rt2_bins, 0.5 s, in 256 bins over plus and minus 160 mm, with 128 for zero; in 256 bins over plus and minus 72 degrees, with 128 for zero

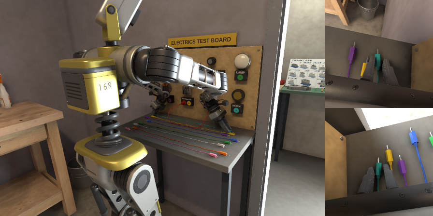R 560 -230 17, 8 -57 -82, -100 -8 -4, 23. L 551 293 17, 5 57 -82, 100 -4 4, 19. Base. Camera -416 -600 461, 73 62 -29, 63 -77 -5

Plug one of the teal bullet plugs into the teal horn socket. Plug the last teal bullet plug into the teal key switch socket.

0 128 128 127 128 128 128 255 128 129 128 128 128 128 255 128 128 128
